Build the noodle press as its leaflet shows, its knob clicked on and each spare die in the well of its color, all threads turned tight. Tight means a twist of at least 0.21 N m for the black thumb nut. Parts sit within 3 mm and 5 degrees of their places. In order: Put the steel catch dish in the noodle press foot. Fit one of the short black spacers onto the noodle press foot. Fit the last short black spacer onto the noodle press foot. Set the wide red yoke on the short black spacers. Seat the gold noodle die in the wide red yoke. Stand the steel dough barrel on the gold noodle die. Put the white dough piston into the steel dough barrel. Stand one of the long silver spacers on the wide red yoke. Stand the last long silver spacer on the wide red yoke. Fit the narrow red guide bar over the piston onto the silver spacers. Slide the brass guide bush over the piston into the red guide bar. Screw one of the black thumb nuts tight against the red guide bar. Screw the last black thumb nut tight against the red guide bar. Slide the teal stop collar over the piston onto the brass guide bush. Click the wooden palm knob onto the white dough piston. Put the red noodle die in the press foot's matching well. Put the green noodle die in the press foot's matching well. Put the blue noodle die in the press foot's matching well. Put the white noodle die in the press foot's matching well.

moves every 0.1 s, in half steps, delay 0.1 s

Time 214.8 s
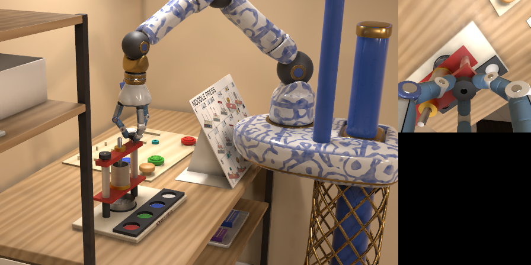C519 R457631639497600501600503493025t500479646i519509646m482510645e515536687

R501502499
Rm511491494
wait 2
R500500500500544500500
R501500499499590501500t500513494i490492495m509491495
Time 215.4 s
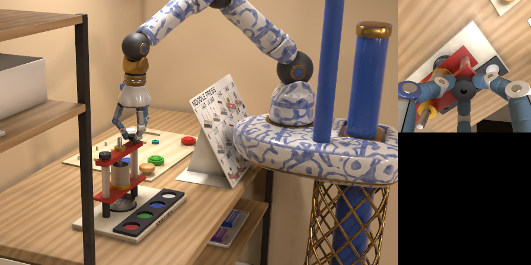C519 R457631639497600501600503493025t500479646i519509646m482509645e515536687

R501500499499604501500i490493495
R500500500497606500500m509492495
R500500500497606500500t500512495
R501500499499606501500
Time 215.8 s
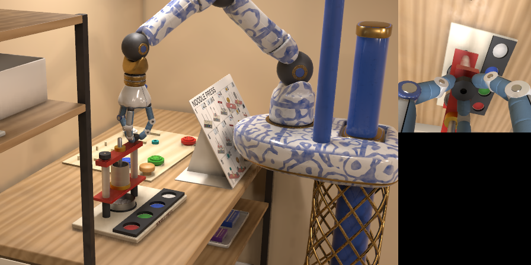C519 R457631638497600501569503428025t500479646i519509645m482509646e517535682

R500500500499604501500
R500500500499604501500i491494496m509492496
R500500500497604500500
R500502500497606500500
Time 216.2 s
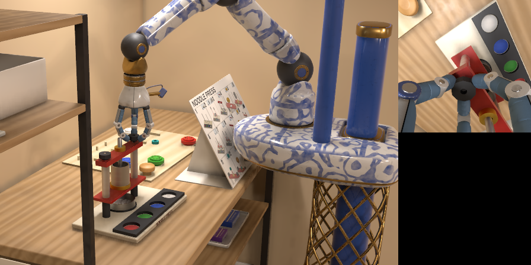C519 R457631638498600501486501401026t500479646i518509645m481509646e520533676

R500502500499606501500
R500502500499604501500
R500502500499604501500
R500502500499604501500
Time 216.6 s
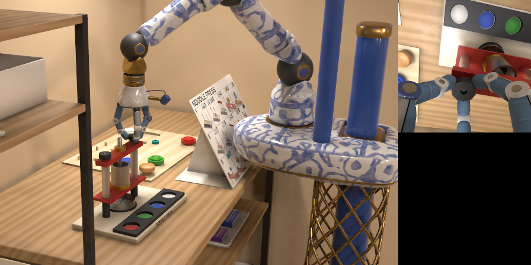C519 R457632638498600501419499441026t500479646i518509646m481509646e523533671

R500502500499606501500
R501502501497606503500
R501502501497606503500
R500502500499604501500
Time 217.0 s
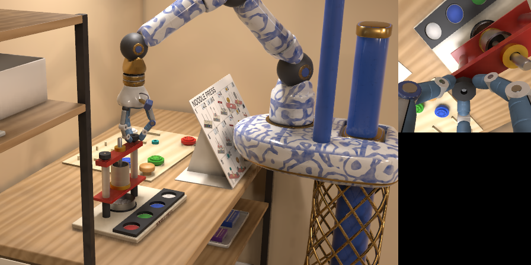C519 R457632639498600501400498509026t500479646i518510646m481510646e525533668

R500502500499604501500
R500502500499604501500
R501502501499604501500
R501502501499606501500
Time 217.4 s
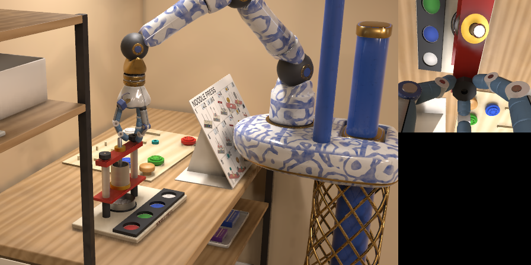C519 R457632639498600501437498578026t500480646i518510646m481510646e527533663

R501502501497606503500
R501502501497606503500t500508497i493494497m507494496e515506470
R500502500499604501500t500503499i498498499m502498499
R500502500499598501500t500499500i500501500m499500500
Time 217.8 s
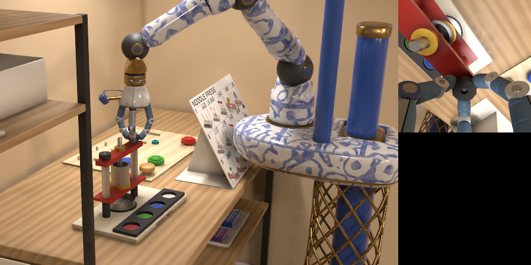C519 R457632639497600500523500597026t500479646i519509646m482510646e530535655

R500502500499562501500t500499500i501501500m498500500
R501502501500522500500t500498500i501501500m498500500
Rt500498500i502501500m498500500
Rt500497500i502501500m498501500
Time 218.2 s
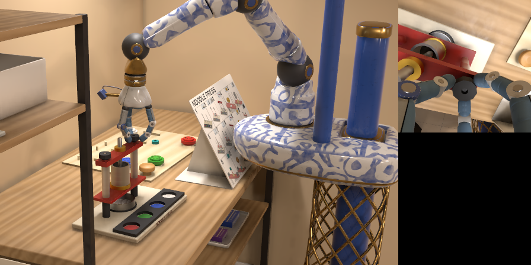C519 R457632639497600501557501582030t500477646i521510646m480511646e531535654

Rm498501500
Ri501501500m498501500
R500500500500476500500t500499500i501502500m498502500
R500500500501434499500
R500498500501408499500t500499500
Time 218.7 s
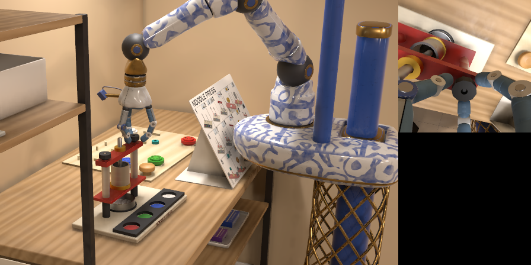C519 R457632639497600501544501590036t500474646i523512646m477513646e530535655

R500498500503400500500
R500500500503398500500
R500500500501398499500
R500498500501398499500
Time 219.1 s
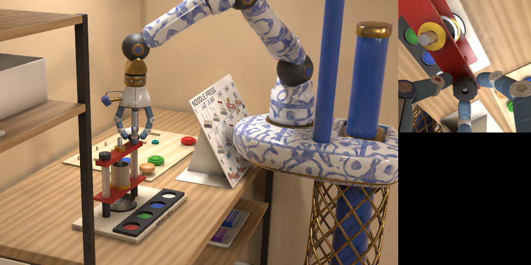C519 R457632639497600501479498598037t500474646i523513646m477513646e529533659

R500498500501400499500
R500500500504398499500
R499500501503398500500
R500498500501400499500
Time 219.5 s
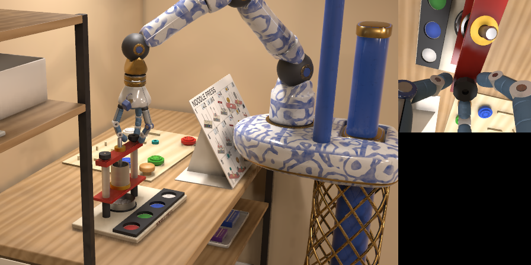C519 R457632639497600501416497554037t500474646i523513646m476513646e526533664

R500498500501400499500
R500500500501398499500
R500500500503398497500
R500500500504400499500
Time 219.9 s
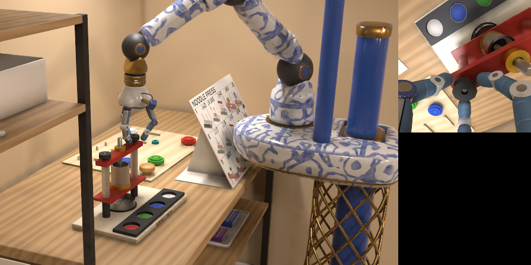C519 R457632639497600500405497469037t500474646i523513646m476513646e523532671

R500500500503400500500
R500498500501398499500
R501498501501398499500e492502517
R500500500501398499500
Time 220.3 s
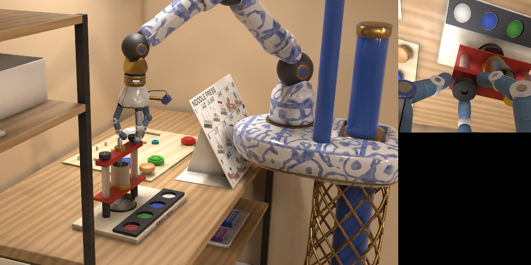C519 R457632639497600501454499411037t500474646i523513646m476513646e521533676

R501500499503398500500
R499500501503400500500
R499500501501398499500
R500500500501398499500
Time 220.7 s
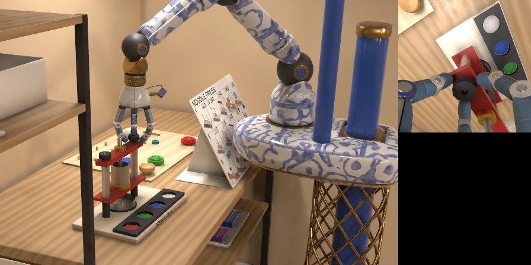C519 R457632639497600501520501402037t500474646i523513646m476513646e519533679

R500498500503400500500
R500498500503400500500
R500500500503400500500
R500500500501398499500
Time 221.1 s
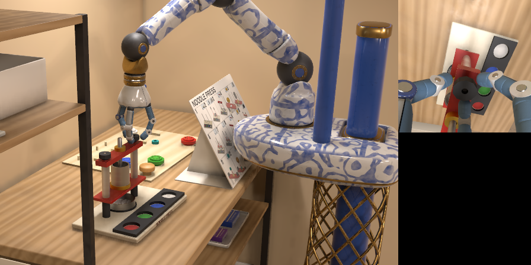C519 R457631639497600501583503444037t500474646i523513646m476513646e516535684

R500498500501398499500
R500500500503398500500
R500500500503398500500
R501500501501422499500
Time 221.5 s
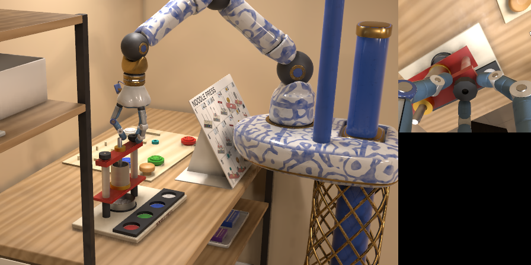C519 R457632639497600501598503520037t500474646i523513646m476513646e513538689

R500498500500464500500
R500498500
hold
hold
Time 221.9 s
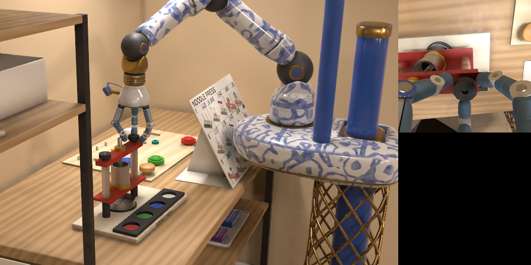C519 R457631639497600501585502553037t500474646i523513646m476513646e512539692

Rt500504500i495497500m504498500
R503500500t500510500i490495500m509495500
Rt500511500i491495500m510494500
Rt500501500i497498499m503499499
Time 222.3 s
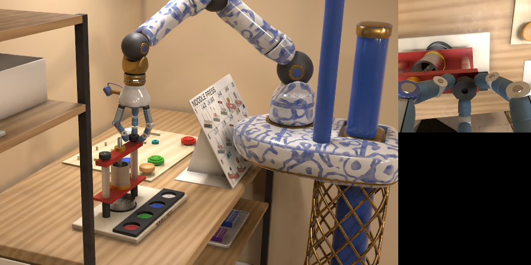C519 R457631639497600501585502553028t500478647i519511647m481511647e512539692

Rt500504497i493496495m505497496
Rt500508495i487493492m510494493
Rt500506497i491495495m507496496
Ri492496496
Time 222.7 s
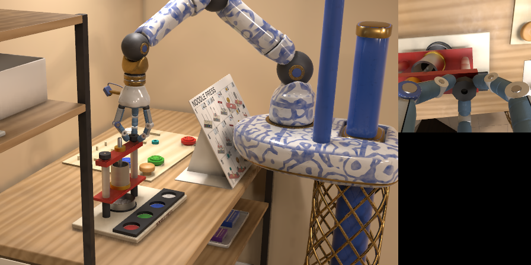C519 R457632639497600501585502553026t500478646i518510646m482510646e512539692

hold
Rm506497497
hold
R500498500500524500500
R500500500500566500500
R500500500497596500500
R500498500497606500500
